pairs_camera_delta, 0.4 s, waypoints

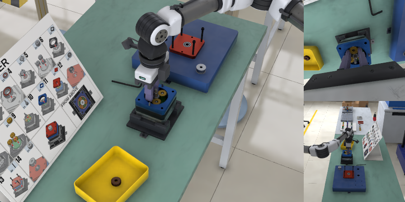R 0 -22 1290, -1 68 73, 44 -65 61, 22. Camera 1024, 1 -68 -73

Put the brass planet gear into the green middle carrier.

position x=+0 y=+2 z=+2 grip=+15
